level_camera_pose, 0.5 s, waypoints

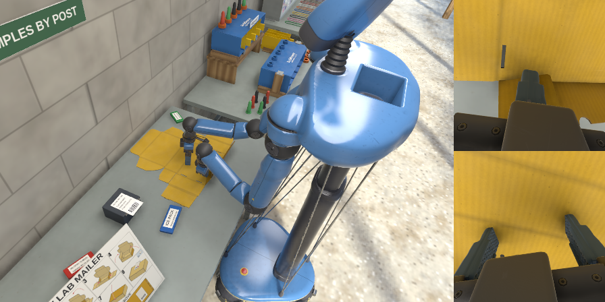R -95 1192 1152, -3 100 0, -3 0 100, 93. L 1 1168 1011, 5 97 24, 39 -24 89, 0. Base. Camera 1207, 7 70 71, 100 -9 0
R476798538497600500497500600093 L500792503505597524539476589000 B500500500

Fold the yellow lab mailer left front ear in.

R477801538498600501497499600094 L497786501498596528538475589000
